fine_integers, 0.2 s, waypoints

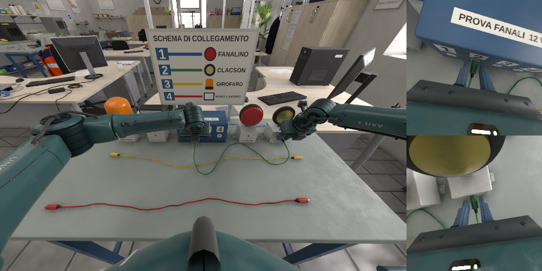R 571 -353 55, 45 0 -89, -1 -100 0, 24. L 573 33 57, 56 1 -83, 1 -100 -1, 24. Base. Head 0 40. Camera 114 0 450, 77 0 -64, 0 -100 0
57132,-35261,5538,-30537,100,-7289,2361,57255,3323,5651,-29959,-132,-9117,2361,0,0,0,26,6992

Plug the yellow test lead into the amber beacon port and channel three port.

57032,-35261,5738,-30542,96,-7290,3761,57155,3322,5851,-29889,-171,-9300,3761,-9,-17,0,59,6983
